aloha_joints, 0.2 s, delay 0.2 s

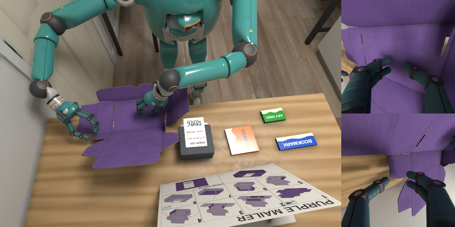R joints 53 84 -29 79 131 -49 -121, 622 -384 60, 52 62 -59, -46 79 42, 36, tips 0 -27 145, 12 26 147, -12 26 146. L joints 100 21 -58 76 78 -72 -17, 527 -170 26, 3 -48 -88, -4 88 -48, 25, tips 0 19 144, 12 -23 147, -12 -23 147. Torso joints 379. Base. Camera 921 -19 789, -45 -6 -89, 1 100 -8
[1.742, 0.368, -1.017, 1.324, 1.361, -1.255, -0.291, 0.20, 0.000, 0.019, 0.144, 0.012, -0.023, 0.147, -0.012, -0.023, 0.147, 0.932, 1.463, -0.510, 1.376, 2.290, -0.862, -2.119, 0.29, 0.000, -0.027, 0.145, 0.012, 0.026, 0.147, -0.012, 0.026, 0.146, 0.379, 0.000, 0.000, 0.000]

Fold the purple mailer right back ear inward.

[1.731, 0.360, -1.024, 1.313, 1.355, -1.243, -0.297, 0.32, 0.000, 0.035, 0.149, 0.012, -0.023, 0.147, -0.012, -0.023, 0.147, 0.985, 1.424, -0.557, 1.397, 2.215, -0.845, -2.042, 0.29, 0.000, -0.028, 0.146, 0.012, 0.026, 0.147, -0.012, 0.026, 0.147, 0.378, 0.000, 0.000, -0.001]
